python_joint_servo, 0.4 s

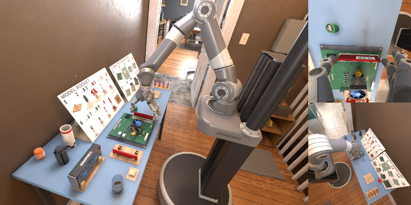R joints 30 31 36 124 -39 39 -164, 489 20 72, -1 3 -100, -100 -1 1, 134, tips 0 -80 176, 30 99 174, 0 77 179, -30 97 174. Torso joints 735. Base. Camera 283 764 672, 16 -82 -55, -96 -26 11
arm.servo_j([0.523, 0.540, 0.625, 2.172, -0.683, 0.686, -2.857])
arm.gripper.move(0.134)
arm.move_thumb(0.000, -0.080, 0.176)
arm.move_index(0.030, 0.099, 0.174)
arm.move_middle(0.000, 0.077, 0.179)
arm.move_ring(-0.030, 0.097, 0.174)
torso.move(0.735)
base.move(0.000, 0.000, 0.000)

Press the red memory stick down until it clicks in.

arm.servo_j([0.509, 0.509, 0.632, 2.162, -0.687, 0.746, -2.866])
arm.gripper.move(0.136)
arm.move_thumb(0.000, -0.081, 0.175)
arm.move_index(0.030, 0.122, 0.159)
arm.move_middle(0.000, 0.078, 0.178)
arm.move_ring(-0.030, 0.120, 0.160)
